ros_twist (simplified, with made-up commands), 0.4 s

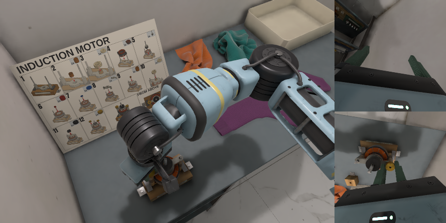R 469 -338 954, 1 1 -100, 53 85 1, 24. L 172 197 651, 63 -16 -76, 18 98 -6, 110. Base. Camera 400 -170 1507, 8 -54 -84, -99 -15 0

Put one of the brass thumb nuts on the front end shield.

right_twist: {linear: {x: 0.001, y: 0.001, z: -0.006}, angular: {x: 0.00, y: 0.00, z: -0.27}}
right_gripper: {position: 0.018}
left_twist: {linear: {x: 0.000, y: 0.000, z: 0.000}, angular: {x: 0.00, y: 0.00, z: 0.00}}
left_gripper: {position: 0.110}
cmd_vel: {linear: {x: 0.000, y: 0.000}, angular: {z: 0.000}}
